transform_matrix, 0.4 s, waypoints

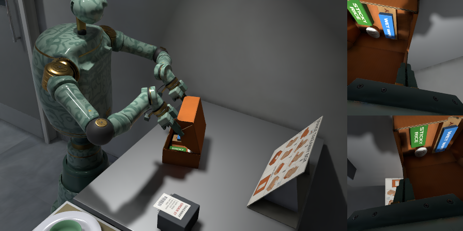R 531 -148 179, 66 3 -75, -8 100 -3, 2. L 533 92 175, 68 -4 -73, 7 100 2, 2. Base. Camera 675 -1262 980, -13 83 -54, 98 20 6
right matrix: -0.746 -0.082 0.661 0.531 -0.080 0.996 0.033 -0.148 -0.661 -0.028 -0.750 0.179; gripper: 0.002
left matrix: -0.727 0.072 0.682 0.533 0.066 0.997 -0.035 0.092 -0.683 0.019 -0.730 0.175; gripper: 0.002
base: 0.000 0.000 0.000

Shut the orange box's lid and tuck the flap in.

right matrix: -0.533 0.076 0.843 0.508 0.068 0.997 -0.047 -0.137 -0.844 0.032 -0.536 0.150; gripper: 0.000
left matrix: -0.506 -0.067 0.860 0.509 -0.062 0.997 0.041 0.081 -0.860 -0.033 -0.508 0.145; gripper: 0.000
